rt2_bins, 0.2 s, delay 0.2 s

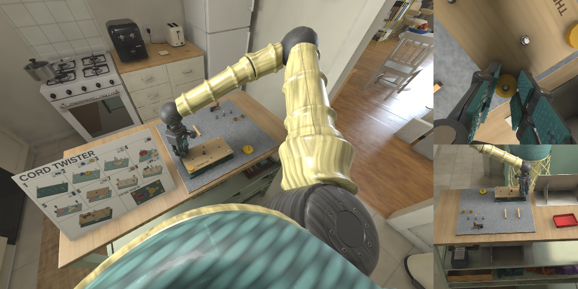R 592 -186 989, 0 0 -100, -52 85 0, 25. Base. Head -36 50. Camera 113 -47 1595, 52 -38 -76, -59 -81 0

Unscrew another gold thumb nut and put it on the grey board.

0 128 128 128 128 128 128 173 128 128 128 128 128
